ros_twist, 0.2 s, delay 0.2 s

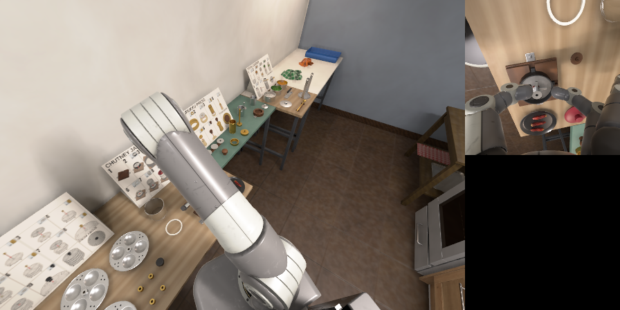R 486 62 104, 13 2 -99, 94 33 13, 30, tips 0 -28 158, 30 124 157, 0 25 160, -30 125 157. Base. Camera 11 122 976, 61 -30 -74, -44 -90 0

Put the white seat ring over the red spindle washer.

twist: {linear: {x: -0.018, y: 0.078, z: 0.011}, angular: {x: -0.19, y: -0.12, z: 1.33}}
gripper: {position: 0.030}
thumb: {thumb_x: 0.000, thumb_y: 0.000, thumb_z: 0.000}
index: {index_x: 0.000, index_y: 0.000, index_z: 0.000}
middle: {middle_x: 0.000, middle_y: 0.000, middle_z: 0.000}
ring: {ring_x: 0.000, ring_y: 0.000, ring_z: 0.000}
cmd_vel: {linear: {x: 0.000, y: 0.000}, angular: {z: 0.00}}
